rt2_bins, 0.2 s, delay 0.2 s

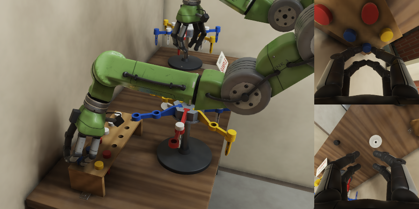R 478 -237 235, 0 0 -100, 67 75 0, 29, tips 18 -23 146, 18 23 146, -18 23 146, -18 -23 147. L 645 278 97, 30 29 -91, -70 72 0, 17, tips 18 16 146, 18 -17 146, -18 -6 143, -18 5 143. Base. Camera 273 814 647, 24 -82 -52, -95 -30 3

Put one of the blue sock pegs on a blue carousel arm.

0 128 128 128 128 128 128 196 128 128 128 128 128 128 128 128 128 128 128 128 128 128 154 128 128 128 250 128 129 128 128 127 128 128 128 128 128 129 128 128 128 128
